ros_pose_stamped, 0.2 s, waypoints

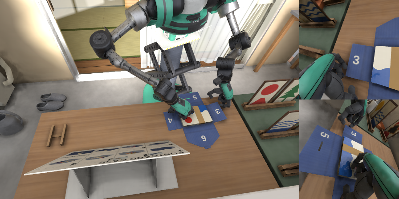R 450 -273 12, -2 -3 -100, 59 81 -4, 29, tips 16 16 107, 16 77 107, 6 44 74, -10 40 66, -21 39 60. L 478 -69 22, -24 -20 -95, -87 -39 31, 30, tips 16 -16 107, 16 -78 108, 6 -44 74, -10 -40 66, -22 -39 60. Base. Camera 757 -620 695, -53 30 -79, 48 88 2
right_pose: {position: {x: 0.4496, y: -0.2728, z: 0.0124}, orientation: {x: -0.310, y: -0.951, z: 0.016, w: 0.007}}
right_gripper: {position: 0.0288}
right_thumb: {thumb_x: 0.0161, thumb_y: 0.0164, thumb_z: 0.1067}
right_index: {index_x: 0.0161, index_y: 0.0767, index_z: 0.1074}
right_middle: {middle_x: 0.0063, middle_y: 0.0437, middle_z: 0.0741}
right_ring: {ring_x: -0.0099, ring_y: 0.0403, ring_z: 0.0658}
right_little: {little_x: -0.0211, little_y: 0.0391, little_z: 0.0597}
left_pose: {position: {x: 0.4782, y: -0.0692, z: 0.0218}, orientation: {x: 0.833, y: -0.530, z: -0.048, w: 0.153}}
left_gripper: {position: 0.0296}
left_thumb: {thumb_x: 0.0158, thumb_y: -0.0162, thumb_z: 0.1068}
left_index: {index_x: 0.0158, index_y: -0.0781, index_z: 0.1080}
left_middle: {middle_x: 0.0062, middle_y: -0.0436, middle_z: 0.0744}
left_ring: {ring_x: -0.0096, ring_y: -0.0405, ring_z: 0.0663}
left_little: {little_x: -0.0215, little_y: -0.0389, little_z: 0.0599}
base: {forward: 0.0000, left: 0.0000, turn_left: 0.000}

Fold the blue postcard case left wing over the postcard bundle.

right_pose: {position: {x: 0.4492, y: -0.2731, z: 0.0059}, orientation: {x: -0.310, y: -0.950, z: 0.025, w: 0.010}}
right_gripper: {position: 0.0331}
right_thumb: {thumb_x: 0.0159, thumb_y: 0.0157, thumb_z: 0.1063}
right_index: {index_x: 0.0141, index_y: 0.0871, index_z: 0.1113}
right_middle: {middle_x: 0.0061, middle_y: 0.0438, middle_z: 0.0746}
right_ring: {ring_x: -0.0097, ring_y: 0.0403, ring_z: 0.0662}
right_little: {little_x: -0.0212, little_y: 0.0393, little_z: 0.0597}
left_pose: {position: {x: 0.4784, y: -0.0702, z: 0.0254}, orientation: {x: 0.828, y: -0.529, z: -0.046, w: 0.178}}
left_thumb: {thumb_x: 0.0157, thumb_y: -0.0159, thumb_z: 0.1065}
left_index: {index_x: 0.0157, index_y: -0.0768, index_z: 0.1077}
left_middle: {middle_x: 0.0062, middle_y: -0.0438, middle_z: 0.0738}
left_ring: {ring_x: -0.0097, ring_y: -0.0404, ring_z: 0.0654}
left_little: {little_x: -0.0208, little_y: -0.0389, little_z: 0.0596}
base: {forward: 0.0003, left: 0.0005, turn_left: 0.000}
